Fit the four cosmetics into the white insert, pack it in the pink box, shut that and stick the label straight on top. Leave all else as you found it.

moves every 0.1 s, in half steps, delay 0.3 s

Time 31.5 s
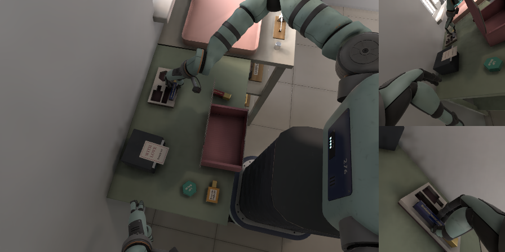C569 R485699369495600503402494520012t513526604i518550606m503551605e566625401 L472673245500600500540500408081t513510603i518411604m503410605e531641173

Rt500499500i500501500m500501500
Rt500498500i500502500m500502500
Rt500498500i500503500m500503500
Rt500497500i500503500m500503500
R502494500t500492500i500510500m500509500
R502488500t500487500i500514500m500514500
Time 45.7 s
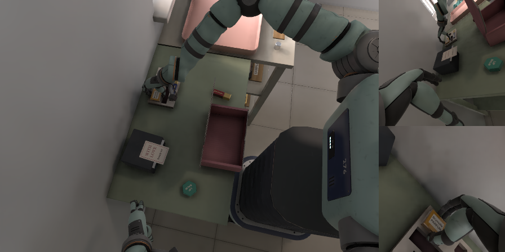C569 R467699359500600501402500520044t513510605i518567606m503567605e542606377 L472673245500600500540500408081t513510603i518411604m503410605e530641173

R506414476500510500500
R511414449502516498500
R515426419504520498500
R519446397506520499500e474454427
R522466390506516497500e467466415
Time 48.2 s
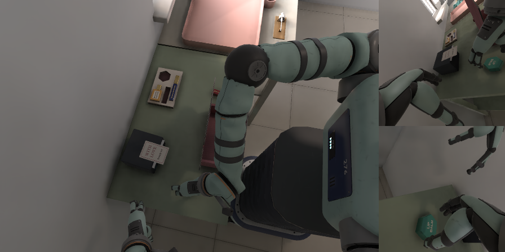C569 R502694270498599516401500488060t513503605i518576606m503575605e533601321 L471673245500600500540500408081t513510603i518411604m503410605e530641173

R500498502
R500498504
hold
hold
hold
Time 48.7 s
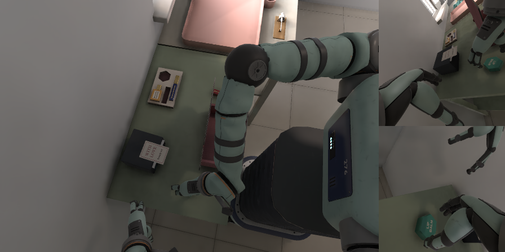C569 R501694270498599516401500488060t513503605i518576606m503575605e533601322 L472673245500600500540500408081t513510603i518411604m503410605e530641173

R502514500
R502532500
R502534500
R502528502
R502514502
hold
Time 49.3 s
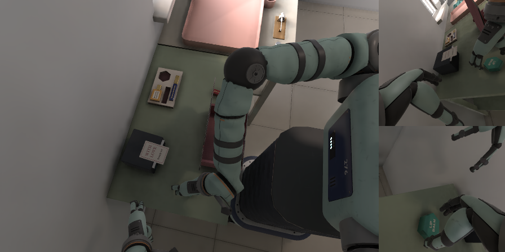C569 R501698270498599516401500488060t513503605i518576606m503575605e533604321 L472673245500600500540500408081t513510603i518411604m503410605e530641173

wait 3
Rt500504500i500496500m500495500
hold
Rt500504500m500495500
Rt500504500i500496500m500495500
Rt500504500i500496500m500495500
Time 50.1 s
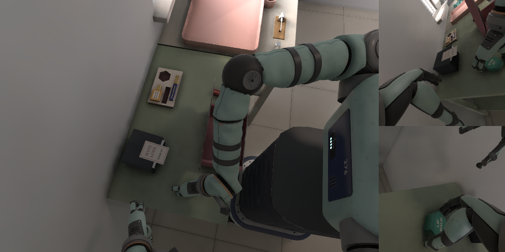C569 R501702270498599516401500488057t513504605i518574606m503573605e533608321 L472673245500600500540500408081t513510603i518411604m503410605e530641173

Rt500504500i500496500m500495500
Rt500504500i500496500m500495500
Rt500504500i500495500m500495500
Rt500499500i500495500m501500500
Ri500495500m500501500
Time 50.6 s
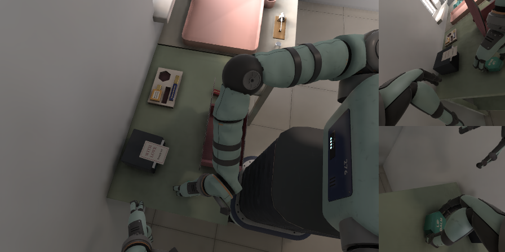C569 R501702270498599516401500488046t513509605i518569606m503566605e533608321 L472673245500600500540500408081t513510603i518411604m503410605e530641173

Rt500502500i500499500m500498500
Rt500508499i500497499m500496499
Rt500512499i500496499
Rt500510499
Rt500510499i500495499m500496499
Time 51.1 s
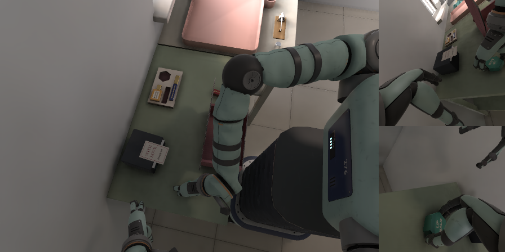C569 R501702270498599516401500488044t513508605i518565606m503565606e533608321 L472673245500600500540500408081t513510603i518411604m503410605e530641173

hold
hold
R502474502t501509499
R500446500
R492420497498500498500e505446512
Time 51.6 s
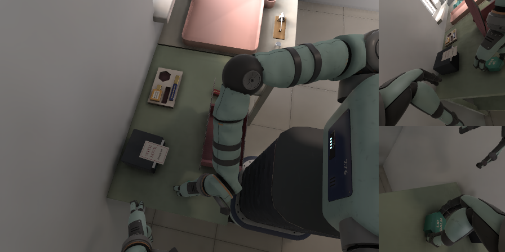C569 R501702270498599516401500488042t513510604i518565605m503565605e533608321 L472673245500600500540500408081t513510603i518411604m503410605e530641173

R480402494496502496500e509438517
R462394499495506493500e510442527
R447398509493508491500
R442422541495512491500
R443448575497516492500
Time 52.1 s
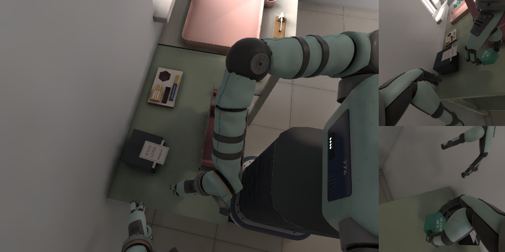C569 R498683269500599514401502489042t513510604i518565605m503565605e535593325 L472673245500600500539500408081t513510603i518411604m503410605e530641173

R451474598497516494500
R464494609498514496500
R476506614502512498500
R482512615502512500500
R486516615502510502500
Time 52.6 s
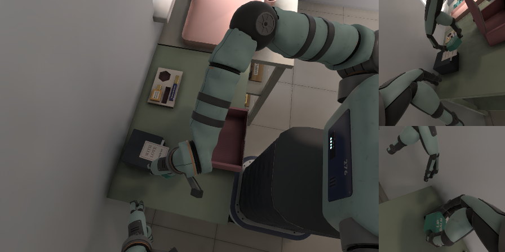C569 R483669286509599509400509501042t513510604i518565605m503565605e535589343 L471673245500600500540500408081t513510603i518411604m503410605e530641173

R488518615504508502500e516510570
R490518616504508500500e518512566
R492518616504508502500e520514564
R492518616504506502500e523514560
R494518614504506502500
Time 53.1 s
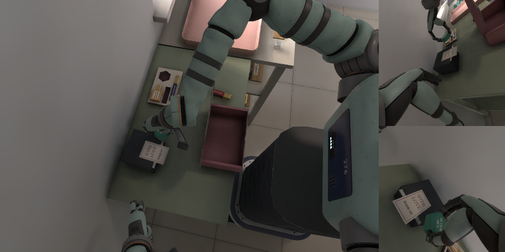C569 R478673317510599510401509511042t513510604i518565605m503565605e539591363 L472673245500600500540500408081t513510603i518411604m503410605e531641173

R496518614504506504500
R496522616504504504500
R496522616504504504500
R498524614503504506500
R496528610503502506500e523528536
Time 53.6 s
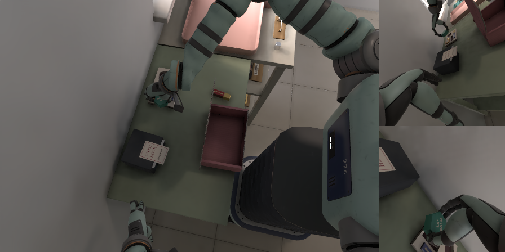C569 R476679346508599512402506516042t513510604i518565605m503565605e545594377 L472673245500600500540500408081t513510603i518411604m503410605e531641173

R497534604503502506500e516528526
R499542576e507538517
R502546544e497540506
R502530518502500502500
hold
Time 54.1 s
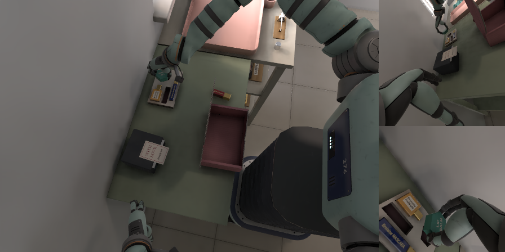C569 R474688379504599515402501519042t513510604i518565605m503565605e553603390 L472673245500600500540500408081t513510603i518411604m503410605e531641173

hold
hold
R502496500
hold
R502504498
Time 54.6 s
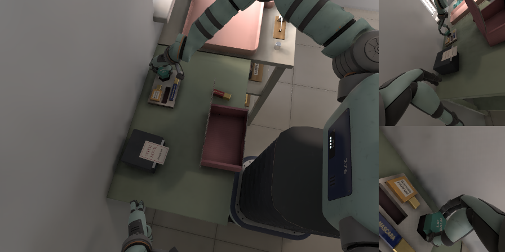C569 R474694382503599516402500519042t513510604i518565605m503565605e553606390 L472673245500600500540500408081t513510603i518411604m503410605e531641173

R502514496502500500500
R502520498
R504518500
R504512498
hold
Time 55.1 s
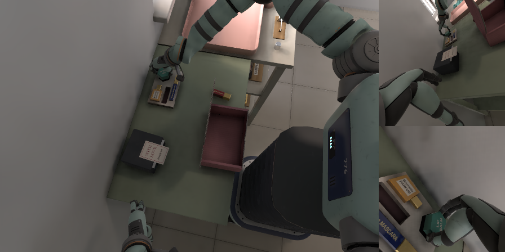C569 R474696382503599516402500519042t513510604i518565605m503565605e552608390 L472673245500600500540500408081t513510603i518411604m503410605e531641173

hold
hold
hold
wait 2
R504496498
hold
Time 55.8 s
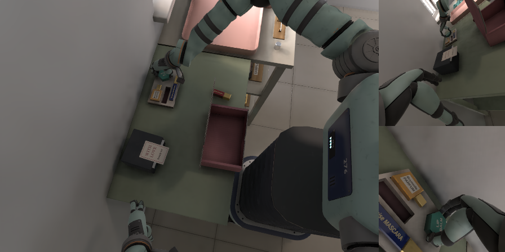C569 R474699382503599516402500519042t514510604i518564605m503564605e552610390 L472673245500600500540500408081t513510603i518411604m503410605e531641173

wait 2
Rt499505500i500497500m500498500
R502496500t500501500i500499500m500499500
Rt500499500i500501500m500501500
Rt500498500i500502500m500502500
Rt500498500i500503500m500503500
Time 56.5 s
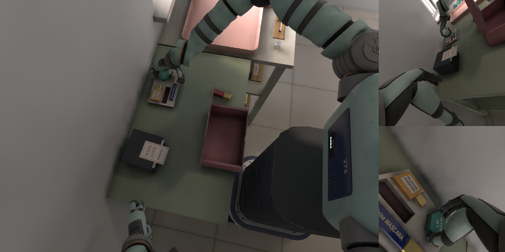C569 R474699382503599516402500519042t513510604i518565605m503565605e552610390 L472673245500600500540500408081t513510603i518411604m503410605e531641173

Rt500497500i500503500m500503500
R502494498t500492500i500509500m500510500
R502488498t500488500i500514500m500514500
R504468500t500484499i500518500m500518500
R506448501i500514499m500515500
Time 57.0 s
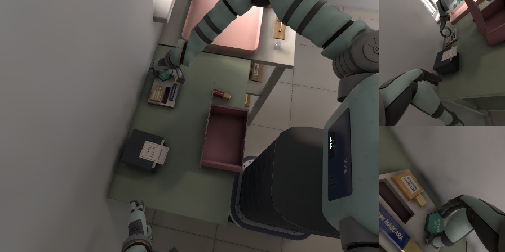C569 R474699382503599516402500519049t513507604i518568605m503568606e552610390 L472673245500600500540500408081t513510603i518411604m503410605e531641173

R526430500496494498500i500508499
R550424500490488495500e547444530
R582444499484486495500e569450542
R611472494480490496500e588470550
R624494485480500498500
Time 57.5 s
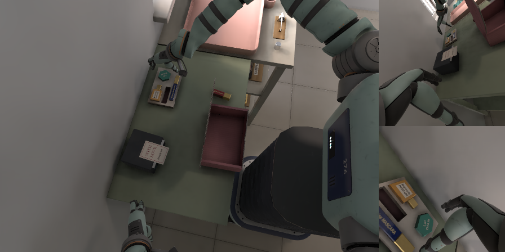C569 R479685382504599514401502515081t513490603i518588605m503589606e559599395 L472673245500600500539500408081t513510603i518411604m503410605e531641173

R625506475482510500500
R622514463488518501500
R617516450494524501500
R608520437498528504500
R596524432502528504500e482522498
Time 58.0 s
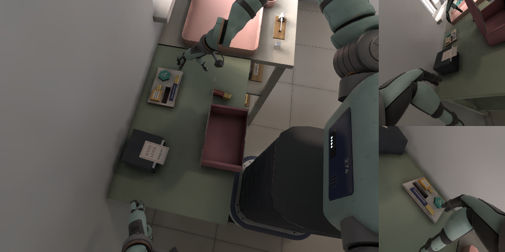C569 R507683377503600499401503515081t513490603i518589604m503589606e580596406 L472673245500600500540500408081t513510603i518411604m503410605e531641173

R569534446504522502500e455528492
R539544465504512500500
R518532483
hold
hold
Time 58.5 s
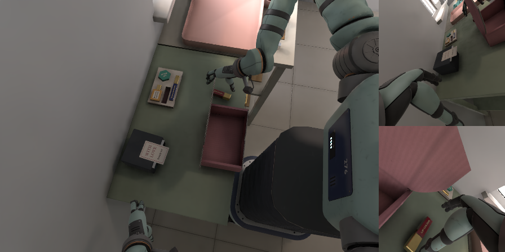C569 R531692362500600500407500537081t513490603i518589604m503589606e580604408 L472673245500600500539500408081t513510603i518411604m503410605e530641173

hold
R502516498
R500534498
R500536500
R502528500
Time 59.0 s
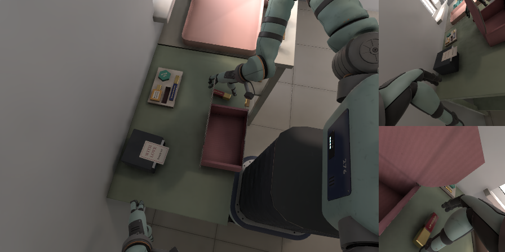C569 R532694361500600500407500538081t513490603i518589604m503589606e579605408 L472673245500600500540500408081t513510603i518411604m503410605e530641173

R504514498
hold
hold
hold
hold
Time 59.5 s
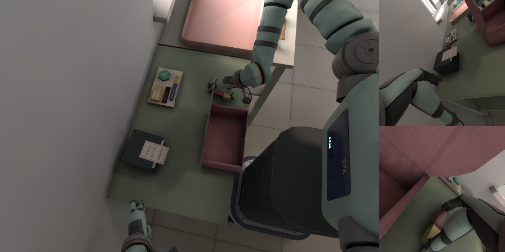C569 R532701361500600500407500538081t513490603i518589604m503589606e575611407 L472673245500600500540500408081t513510603i518411604m503410605e530641173

hold
R500498502
hold
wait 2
Rt499504501i499495501m500495499
hold
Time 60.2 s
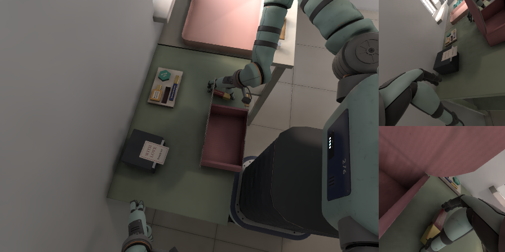C569 R532702361500600500407500538081t513490603i518588605m503589606e576611407 L472673245500600500540500408081t513510603i518411604m503410605e530641173

Rt500506501i500495501
Rt500507501i500495500m500495500
Rt500506500m500494500
Rt500505500i500497500
Rt500499500i500502500m500494500
Rt500504501i500498500m500499500
Rt500509502i500495501m500498501
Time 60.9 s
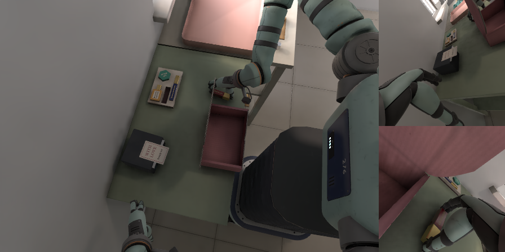C569 R532702361500600500407500538072t513497604i518581605m503581605e576611407 L472673245500600500540500408081t513510603i518411604m503410605e530641173

Rt500512502i500494501
Rt500510501m500497500
Rt500508501i500494501
Rm500496500
hold
hold
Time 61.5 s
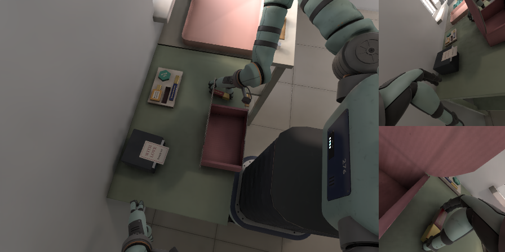C569 R532702361500600500407500538070t513498605i518581606m503581605e576611407 L472673245500600500540500408081t513510603i518411604m503410605e530641173

R502472500
R500446502500498498500
R489422507501490494500e534440505
R475406514499480490500e550426504
R465404515499470488500e548432500
R457414510499464488500
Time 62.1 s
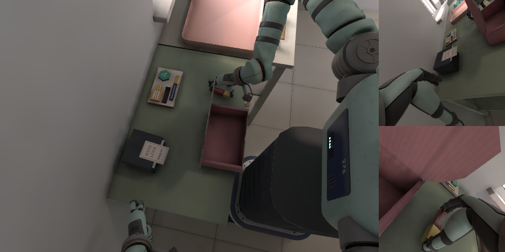C569 R531694362501600500407501536070t513498605i518580606m503581605e581604408 L472673245500600500540500408081t513510603i518411604m503410605e530641173

R447422503501458490500
R440434499505454492500
R436446492505450494500
R435456486504446498500
R437470484504444502500
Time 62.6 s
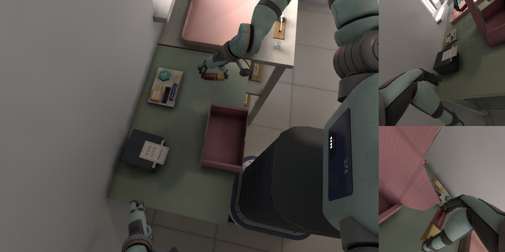C569 R521673365511599501401511509070t513498605i518580606m503581605e588592407 L472673245500600500540500408081t513510603i518411604m503410605e530641173

R439486485502444504500
R441500485499446506500
R445510485497448506500
R449522487495448506500
R451530492495448506500
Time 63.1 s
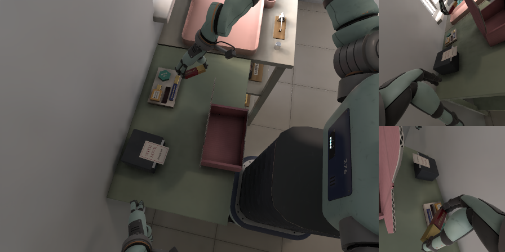C569 R503663362509599510409512461070t513498605i518580606m503581605e578589403 L472673245500600500540500408081t513510603i518411604m503410605e530641173

R450542496493444505500
R450556498492442503500
R451574504490438501500
R455584508490440499500e429622439
R471582509494456499500e445612439
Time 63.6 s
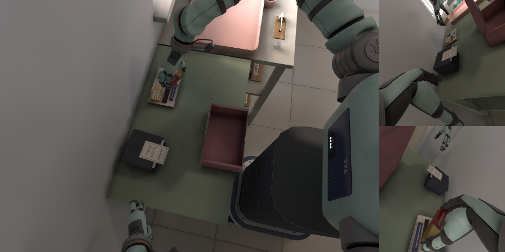C569 R487671359501600508439507421070t513498605i518580606m503581605e565602399 L472673245500600500540500408081t513510603i518411604m503410605e531641173

R487570509498476500500e465584447
R497538506500490502500
hold
hold
hold
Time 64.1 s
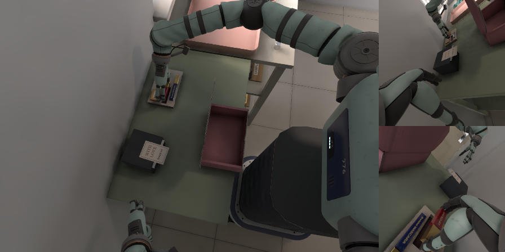C569 R477694360501600499480499402070t513498605i518580606m503581605e550632386 L471673245500600500540500408081t513510603i518411604m503410605e531641173

R502506498
R504514498
R504516498e497522488
R504512500e497524488
R504510500e495520488
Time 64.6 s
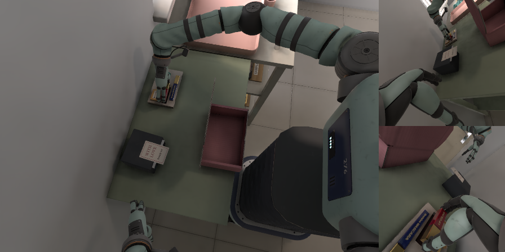C569 R477695360500600500480500402070t513498605i518580606m503581605e550632385 L472673245500600500540500408081t513510603i518411604m503410605e531641173

R504510500e495516488
Re495510490
hold
R504498498
hold
